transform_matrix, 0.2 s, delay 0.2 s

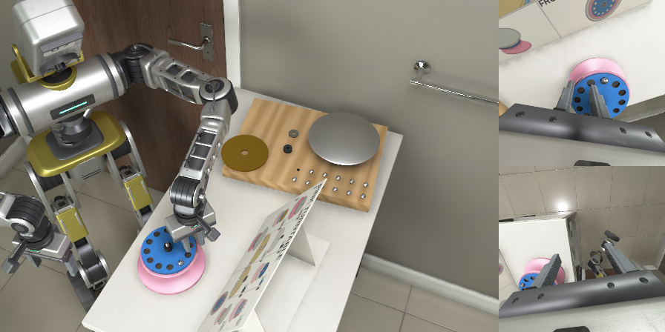R 443 -210 173, 0 0 -100, -74 -68 0, 82. L 535 100 118, 1 0 -100, -6 -100 0, 28. Base. Camera 1226 -179 1307, -53 34 -77, 55 84 -1
right matrix: 0.676 -0.737 -0.001 0.443 -0.737 -0.676 0.003 -0.210 -0.003 -0.002 -1.000 0.173; gripper: 0.082
left matrix: 0.998 -0.060 0.009 0.535 -0.060 -0.998 -0.004 0.100 0.009 0.004 -1.000 0.118; gripper: 0.028
base: 0.000 0.000 0.000

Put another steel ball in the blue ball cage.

right matrix: 0.676 -0.737 0.000 0.443 -0.737 -0.676 0.002 -0.210 -0.002 -0.001 -1.000 0.173
left matrix: 0.998 -0.060 0.005 0.515 -0.060 -0.998 -0.006 0.203 0.005 0.005 -1.000 0.109
